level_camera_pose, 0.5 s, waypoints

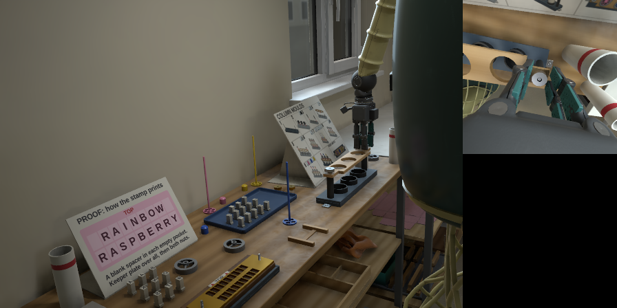R 455 433 1532, 0 100 1, 68 -1 74, 34. Camera 558, -2 27 96, 100 8 0
R614608633500600501568499574034

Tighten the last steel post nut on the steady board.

R613608633500600501497499600034
